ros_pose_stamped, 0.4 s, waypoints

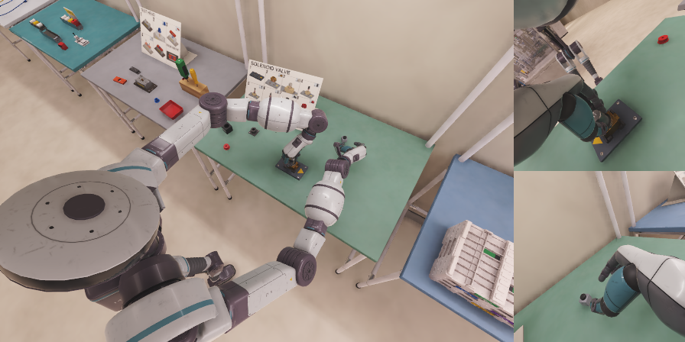R 977 144 929, 39 72 -58, 88 -48 0, 28, tips 21 25 153, 22 91 155, 9 54 93. L 684 225 933, 1 -1 -100, 99 12 0, 19, tips 21 -35 153, 34 -75 155, 9 -74 154. Base. Camera 298 -295 1996, 17 46 -87, 87 -49 -9
right_pose: {position: {x: 0.9765, y: 0.1438, z: 0.9287}, orientation: {x: -0.764, y: -0.451, z: -0.397, w: 0.234}}
right_gripper: {position: 0.0275}
right_thumb: {thumb_x: 0.0209, thumb_y: 0.0246, thumb_z: 0.1529}
right_index: {index_x: 0.0219, index_y: 0.0908, index_z: 0.1547}
right_middle: {middle_x: 0.0089, middle_y: 0.0543, middle_z: 0.0927}
left_pose: {position: {x: 0.6838, y: 0.2255, z: 0.9327}, orientation: {x: 0.665, y: 0.747, z: -0.001, w: 0.005}}
left_gripper: {position: 0.0191}
left_thumb: {thumb_x: 0.0213, thumb_y: -0.0352, thumb_z: 0.1531}
left_index: {index_x: 0.0338, index_y: -0.0748, index_z: 0.1549}
left_middle: {middle_x: 0.0090, middle_y: -0.0744, middle_z: 0.1542}
base: {forward: 0.0000, left: 0.0000, turn_left: 0.000}

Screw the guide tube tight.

right_pose: {position: {x: 0.9761, y: 0.1437, z: 0.9285}, orientation: {x: -0.765, y: -0.453, z: -0.396, w: 0.231}}
right_gripper: {position: 0.0276}
right_thumb: {thumb_x: 0.0210, thumb_y: 0.0244, thumb_z: 0.1529}
right_index: {index_x: 0.0214, index_y: 0.0907, index_z: 0.1546}
right_middle: {middle_x: 0.0089, middle_y: 0.0543, middle_z: 0.0928}
left_pose: {position: {x: 0.6847, y: 0.2260, z: 0.9327}, orientation: {x: 0.662, y: 0.749, z: 0.002, w: 0.004}}
left_gripper: {position: 0.0293}
left_thumb: {thumb_x: 0.0212, thumb_y: -0.0286, thumb_z: 0.1528}
left_index: {index_x: 0.0336, index_y: -0.0825, index_z: 0.1550}
left_middle: {middle_x: 0.0090, middle_y: -0.0821, middle_z: 0.1545}
base: {forward: -0.0011, left: 0.0003, turn_left: 0.000}
